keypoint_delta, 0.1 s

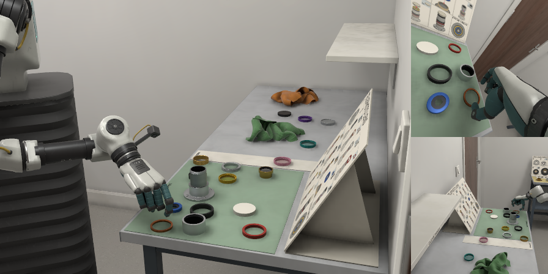R -127 566 1031, 18 98 -9, 61 -18 -77, 33, tips 15 13 115, 15 79 114, 6 44 74, -10 40 66, -21 39 59. Base. Camera 604, -1 34 94, 100 3 0

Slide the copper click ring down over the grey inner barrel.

R515504493475498507468511518t501507499i501493498m500500498r500500498l500500498 B500500500
